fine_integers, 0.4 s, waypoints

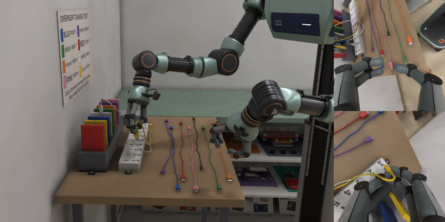R 636 -126 999, 26 32 -91, 79 48 39, 0, tips 0 -5 143, 12 11 146, -12 -2 144. L 445 124 996, 14 -61 -78, -61 57 -55, 22, tips 0 20 129, 12 -19 130, -12 -19 131. Base. Camera 994 998 1398, -37 -89 -27, -92 38 1
63639,-12631,99905,14329,26314,6337,0,0,-467,14347,1152,1122,14643,-1151,-215,14367,44524,12404,99569,10095,-27019,10033,2233,0,2041,12911,1151,-1908,13027,-1152,-1896,13073,0,0,0

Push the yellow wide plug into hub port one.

63649,-12683,99900,14328,26307,6373,24,0,2174,12572,1152,-1393,13339,-1151,-1900,13285,44543,12357,99571,10097,-27032,10007,2225,0,1974,12912,1151,-1877,13019,-1152,-1885,13081,-214,78,533
